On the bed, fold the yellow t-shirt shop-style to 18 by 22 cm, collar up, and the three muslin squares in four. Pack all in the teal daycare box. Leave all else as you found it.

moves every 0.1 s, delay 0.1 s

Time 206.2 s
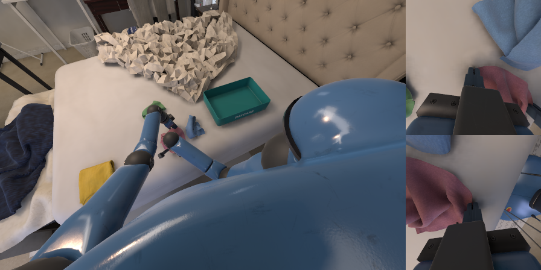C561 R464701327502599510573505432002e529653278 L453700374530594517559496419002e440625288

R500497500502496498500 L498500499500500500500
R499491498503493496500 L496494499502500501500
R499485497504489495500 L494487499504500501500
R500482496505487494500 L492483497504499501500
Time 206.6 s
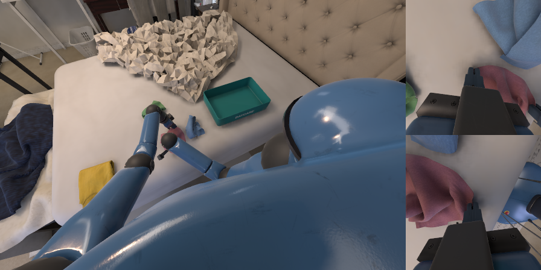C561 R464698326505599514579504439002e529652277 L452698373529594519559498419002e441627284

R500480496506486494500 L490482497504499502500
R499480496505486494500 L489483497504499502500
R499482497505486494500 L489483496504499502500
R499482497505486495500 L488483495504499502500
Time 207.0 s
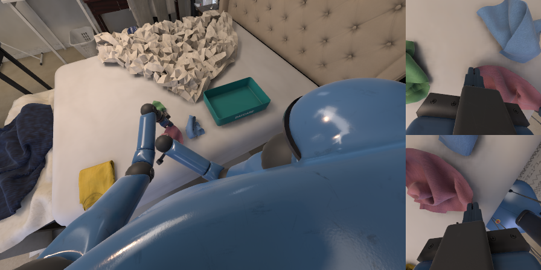C561 R463688324510596525591500460002e527652276 L446688372526593526560506420002e439634277

R500482497505486496500 L486483494504499501500
R500482498505485498500 L484483493504499501500
R499483498506485499500 L484483491504499501500
R499484498506485500500 L482483490504499501500
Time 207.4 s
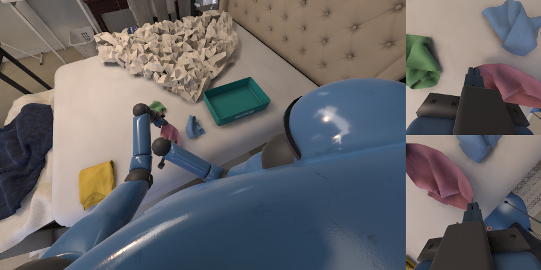C561 R463680323508594533598499478002e528652275 L441681369524592532561511422002e438637273

R500484497506484501500 L481484489504499501500
R500483498506485501500 L480484488504500502500
R499483498506485502500 L479483487504499502500
R499484498507484502500 L479484486504499501500
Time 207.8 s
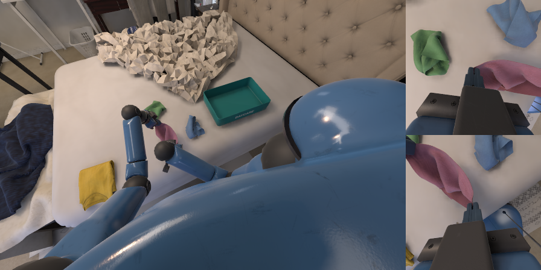C561 R463672322498591542600502502002e532653273 L432673364522590538562517423002e436641267

R499485498507484502500 L479484486505499501500
R499485498506484502500 L479484484504499501500
R499485498506484502500 L480484484504499501500
R498485498507485501500 L481485484504499501500
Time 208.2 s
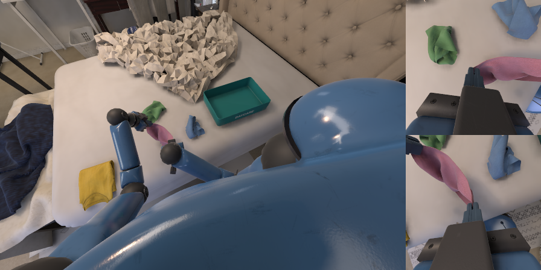C561 R463665321484586549596503526002e538654270 L423665357520588544563523426002e433644261

R498485498507485500500 L482485483505499502500
R498485498507485499500 L483486482505499502500
R498486498507486499500 L484486482505499501500
R497486499507486499500 L484486481505499501500
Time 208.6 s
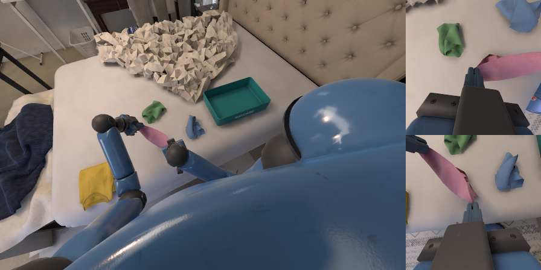C561 R462657321472580553588499548002e542654269 L415658350517584551563530429002e432646255

R496486499508485498500 L484486480505499502500
R495487500508485498500 L485487479505499502500
R494487500508486498500 L485486478506499502500
R494487501508486498500 L486487477506499502500
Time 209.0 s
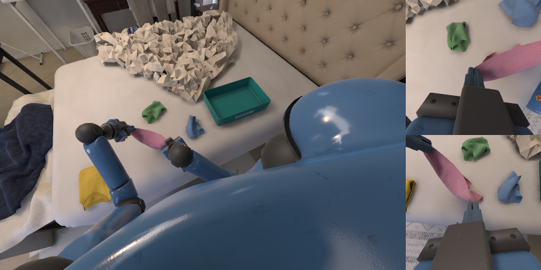C561 R460651320463575554575490565002e544654268 L408651341514580558564537432002e431648248

R493486501508485498500 L486487477506499502500
R493487501508486498500 L487487476506499501500
R492487501509486498500 L487488476506499501500
R492488501509486497500 L487487476506499502500
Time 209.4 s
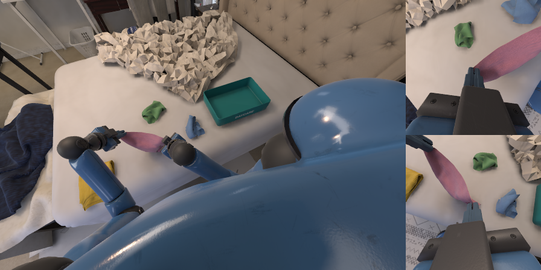C561 R457644321453570554559479578002e544654268 L402645330512575565564545437002e432651241

R491488501509486497500 L488487476505499502500
R491487501509487497500 L488488475505500502500
R492487501509487497500 L488488475506500502500
R491488500509487497500 L489488476506499502500
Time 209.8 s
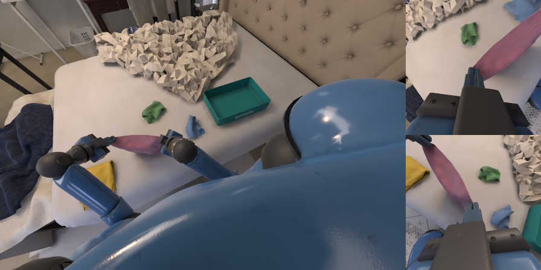C561 R453638321445565553540465585002e542654269 L396639319509569572563552442002e433652235

R491488499510488497500 L491489476506499502500
R491488498510488497500 L492488475505499502500
R490488498510488497500 L493488474505499502500
R489488498511488497500 L494488474506499502500
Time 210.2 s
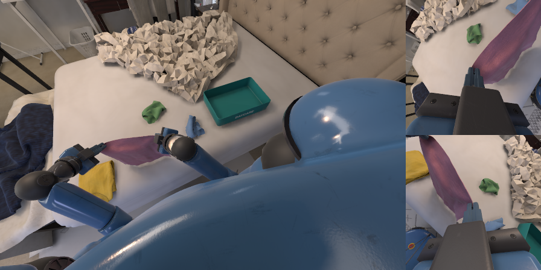C561 R449633321438560551522451584002e540654270 L392633308506563577562559448002e435653229

R488489497511488497500 L495489473506499501500
R489490497510490497500 L496490475505499501500
R490492497508491498500 L498492478504499502500
R493495498506493498500 L499494484
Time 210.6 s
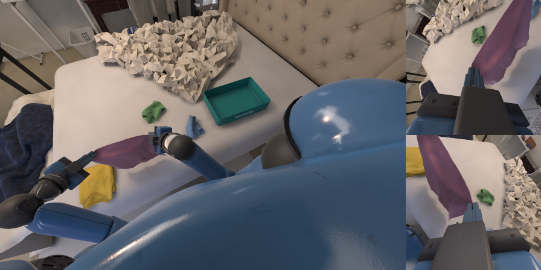C561 R444627320433555549506437578002e536654271 L390628297503556583561564454002e438653225

R496497499504496499500 L499497490502500501500
R498499500502498500500
R499500500 L500501499
hold
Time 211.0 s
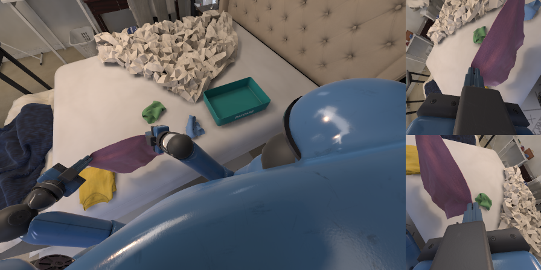C561 R442626319431554548500434575002e535653272 L390626293502554584561566456002e439654223

hold
hold
hold
hold
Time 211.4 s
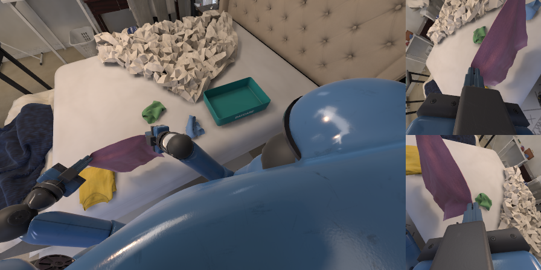C561 R442626319431554548500434575002e535653272 L390626293502554584561566456002e439654223

L500501499
hold
hold
hold
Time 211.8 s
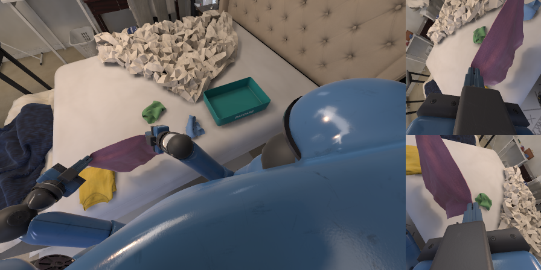C561 R442626319431554548500434575002e535653272 L390626293502554584561566456002e439654223

hold
hold
hold
hold
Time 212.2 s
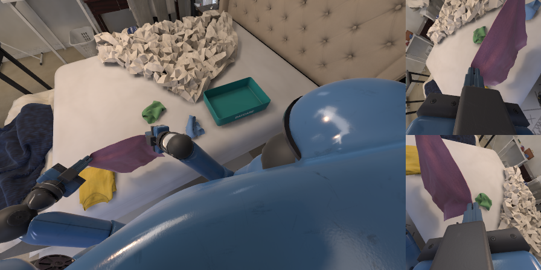C561 R442626319431554548500434575002e535653272 L390626293502554584561566456002e439654223

hold
hold
hold
hold
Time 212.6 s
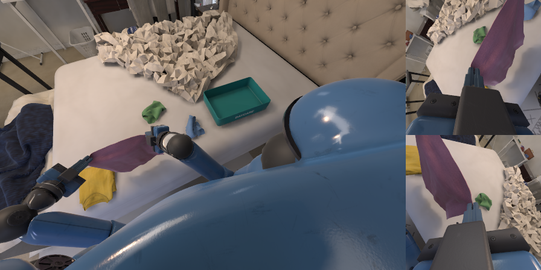C561 R442626319431554548500434575002e535653272 L390626293502554584561566456002e439654223

hold
hold
hold
hold
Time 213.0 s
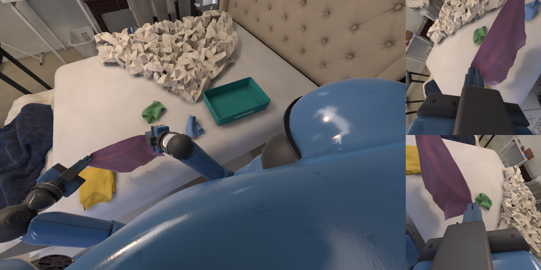C561 R442626319431554548500434575002e535653272 L390626293502554584561566456002e439654223

hold
R500505500500500499500 L499505500499500500500
R500509500499500499500 L499509501499500499500
R500515502498500499500 L499515502498500499500
R500520503497500498500 L499519502497499499500
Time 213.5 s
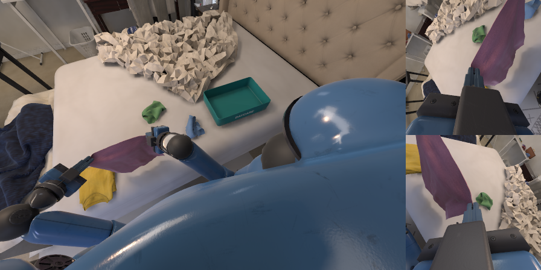C561 R442628319431555547500435576002e535653272 L389628293503555583561565455002e440654223

R499522505496500498500 L498521504497499498500
R497523506496500498500 L496522505497500498500
R496522509496500498500 L495523508496500498500
R495521511496500498500 L494521511496500498500
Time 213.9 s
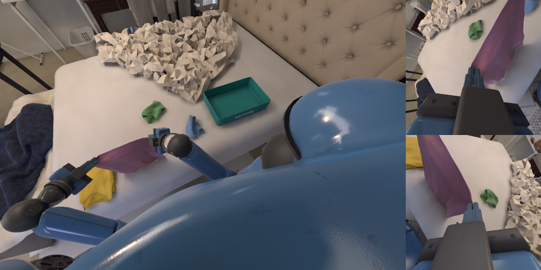C561 R441637322433560544498439579002e538654271 L388637295504560580563561452002e443654222

R493520514496500498500 L492520514496500498500
R492519516497500498500 L492519515496500498500
R492518517497500498500 L492518516496499498500
R492518516496500498500 L491518516496499498500
